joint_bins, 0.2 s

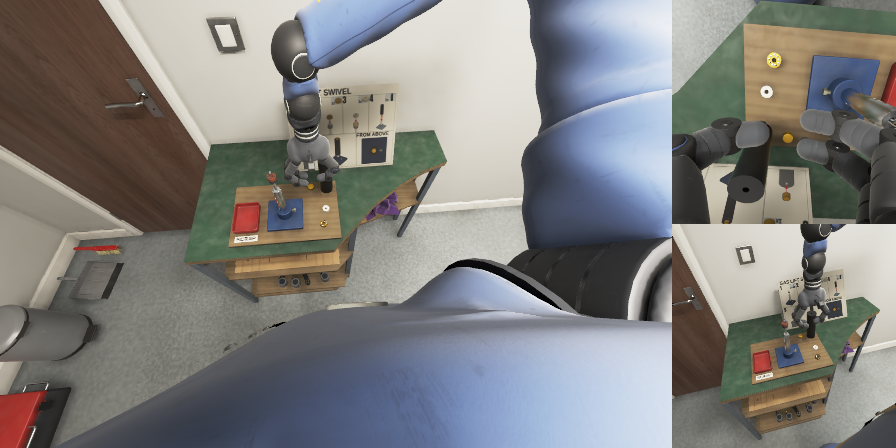R joints 109 28 -117 125 -66 3 104, 590 -74 189, 1 1 -100, 17 99 1, 26, tips 0 -25 158, 15 24 160, -15 24 161. Torso joints 745. Base. Camera 120 -22 762, 46 -13 -88, -26 -96 0

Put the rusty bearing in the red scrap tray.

139 123 136 128 124 143 134 44 128 128 128 128 128 128 128 128 128 129 128 128 128
